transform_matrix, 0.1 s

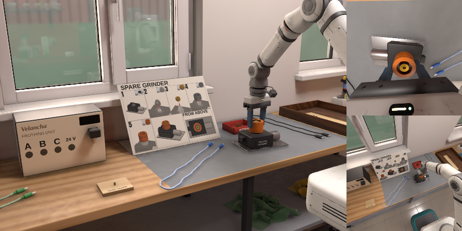R 641 -38 98, 0 0 -100, -8 100 0, 57. Base. Camera -434 893 525, 86 -44 -27, -46 -89 -2
matrix: -0.997 -0.082 0.004 0.641 -0.082 0.997 0.005 -0.038 -0.004 0.004 -1.000 0.098; gripper: 0.057
base: 0.000 0.000 0.000

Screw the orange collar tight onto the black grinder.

matrix: -0.916 0.401 -0.003 0.640 0.401 0.916 0.003 -0.037 0.004 0.001 -1.000 0.097; gripper: 0.046
